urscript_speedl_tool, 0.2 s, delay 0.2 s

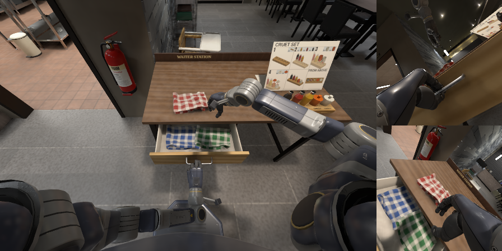R 127 500 434, 0 100 0, -42 0 91, 32, tips 15 23 124, 24 70 125, 6 71 125, -10 40 66, -21 39 60. L 49 727 262, 0 54 84, 0 84 -54, 0, tips 16 -42 123, 25 -52 126, 6 -48 123, -10 -42 56, -22 -42 51. Base. Head 0 54. Camera 1451, 0 82 58, 100 0 0

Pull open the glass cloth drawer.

speedl(in_tool([0.000, 0.000, 0.000, 0.00, 0.00, 0.00]), a=5) # right
rq_move(168) # right
set_thumb([0.000, 0.000, 0.000]) # right
set_index([0.000, 0.000, 0.000]) # right
set_middle([0.000, 0.000, 0.000]) # right
set_ring([0.000, 0.000, 0.000]) # right
set_little([0.000, 0.000, 0.000]) # right
speedl(in_tool([0.001, 0.052, -0.082, 0.00, 0.00, 0.00]), a=5) # left
rq_move(255) # left
set_thumb([0.000, 0.000, 0.000]) # left
set_index([0.000, 0.000, 0.000]) # left
set_middle([0.000, 0.000, 0.000]) # left
set_ring([0.000, 0.000, 0.000]) # left
set_little([0.000, 0.000, 0.000]) # left
set_base([0.000, 0.000, 0.00])
set_head([0.00, 0.00])
